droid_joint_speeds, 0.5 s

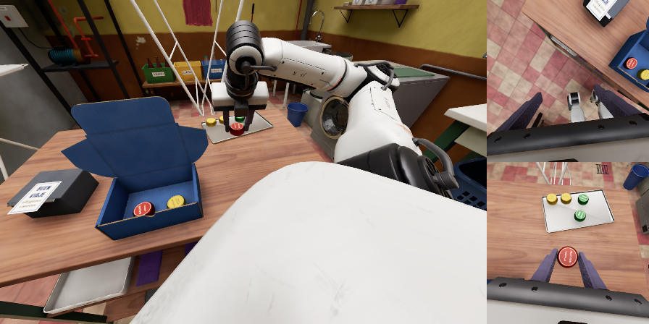R joints 128 86 -106 132 -104 105 -91, 381 -445 941, 33 -36 -87, -76 -65 -2, 51. L joints 115 35 -88 94 -68 104 -118, 441 154 1001, 0 0 -100, 0 -100 0, 128. Torso joints 241. Base. Head -57 43. Camera 115 -70 1215, 40 -61 -68, -84 -54 0

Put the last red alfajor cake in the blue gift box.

[0.37, -0.50, 0.02, 0.27, 0.71, -0.01, 0.40, 0.60, 0.00, 0.00, 0.00, 0.00, 0.00, 0.00, 0.00, 0.00, -0.001, 0.000, 0.000, 0.000, 0.00, 0.00]
